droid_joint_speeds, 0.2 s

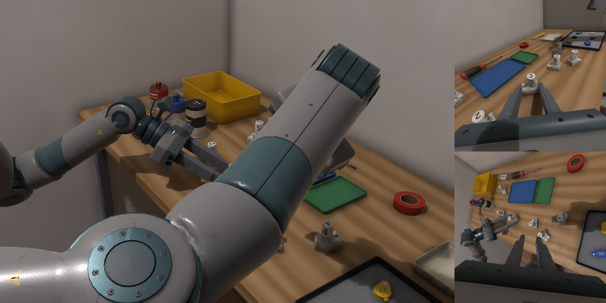R joints 86 -10 -69 54 -80 81 23, 624 278 980, -20 54 -82, 57 -61 -55, 30. L joints -16 33 35 129 -125 63 -10, 515 492 829, 87 -13 -48, -15 -99 0, 44. Torso joints 614. Camera 584 -402 1392, -7 87 -49, 100 8 1

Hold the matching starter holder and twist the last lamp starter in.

[0.00, 0.00, 0.00, 0.00, 0.00, 0.00, 0.00, 0.77, -0.01, -0.02, -0.01, -0.05, 0.02, -0.05, -0.06, 0.73, 0.000]
